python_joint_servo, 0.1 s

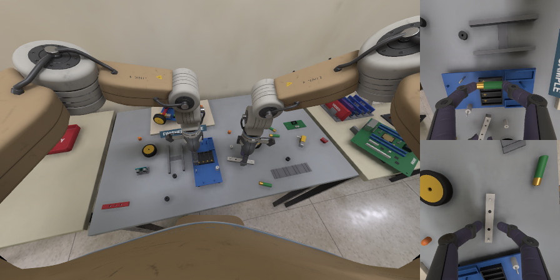R joints 101 7 -128 94 -53 8 5, 383 -138 841, -1 0 -100, -99 16 1, 26, tips 0 -22 146, 0 21 146. L joints 94 -3 -110 80 -71 6 2, 383 58 867, 0 0 -100, 99 15 0, 43, tips 0 29 146, 0 -30 146. Torso joints 514. Base. Head 0 54. Camera 94 -1 1373, 58 0 -82, 0 -100 0
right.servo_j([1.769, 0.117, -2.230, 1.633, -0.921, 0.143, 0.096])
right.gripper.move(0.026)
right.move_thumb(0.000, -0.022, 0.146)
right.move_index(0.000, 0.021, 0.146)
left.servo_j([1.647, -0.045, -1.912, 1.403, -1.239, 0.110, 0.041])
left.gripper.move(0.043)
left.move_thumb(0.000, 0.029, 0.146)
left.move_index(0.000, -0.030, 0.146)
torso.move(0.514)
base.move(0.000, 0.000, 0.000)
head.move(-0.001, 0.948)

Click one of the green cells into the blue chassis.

right.move_thumb(0.000, -0.021, 0.146)
left.servo_j([1.614, -0.092, -1.926, 1.337, -1.222, 0.103, 0.038])
left.gripper.move(0.028)
left.move_thumb(0.000, 0.013, 0.141)
left.move_index(0.000, -0.006, 0.138)
head.move(0.001, 0.948)
